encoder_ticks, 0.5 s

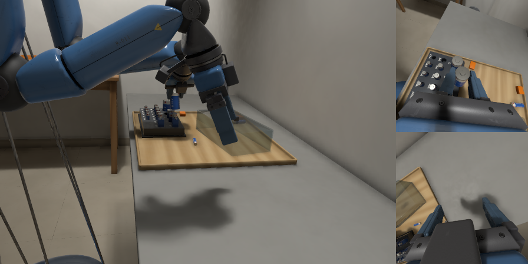R joints 1 -5 125 0 -96 18, 472 -221 938, 41 -1 -91, -29 -95 -12, 94. L joints -14 4 97 -47 -108 -83, 448 287 887, -1 72 -69, 99 8 7, 32. Torso joints 713. Base. Camera 272 -781 1121, 23 92 -32, 97 -22 7
2055,1993,3472,2045,957,2247,94,1894,2092,3154,1511,823,1109,32,713,0,0,2048

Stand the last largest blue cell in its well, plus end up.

2056,1993,3473,2045,958,2247,94,1849,2068,3112,1439,827,1099,0,713,0,0,2048
